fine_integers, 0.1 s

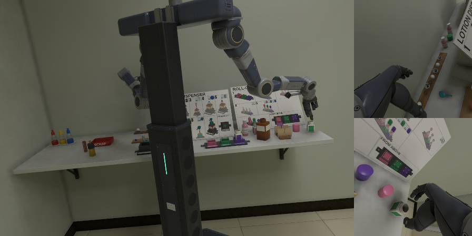R 625 -420 93, 8 -23 -97, 94 33 0, 55, tips 16 12 124, 24 82 125, 6 82 125, -10 40 66, -22 39 59. L 301 541 227, 0 0 -100, -100 0 0, 96, tips 15 12 123, 21 -106 124, 4 -106 125, -13 -107 122, -28 -104 102. Base. Camera -987 -716 532, 77 59 -24, 58 -80 -12
62470,-42028,9262,16986,23969,-2104,5519,1551,1171,12422,2415,8187,12530,622,8194,12513,-976,4014,6595,-2156,3931,5950,30132,54113,22708,-22199,22199,-42,9600,1503,1199,12308,2111,-10566,12423,401,-10620,12530,-1255,-10691,12154,-2815,-10437,10222,0,0,0

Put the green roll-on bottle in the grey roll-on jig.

62495,-41972,8815,17019,23898,-2102,5518,1555,1159,12422,2414,8116,12579,619,8210,12515,-979,4007,6596,-2137,3931,5953,30152,54112,22704,-22200,22201,-43,9600,1503,1199,12308,2111,-10566,12424,400,-10620,12530,-1255,-10691,12154,-2815,-10437,10222,0,0,0
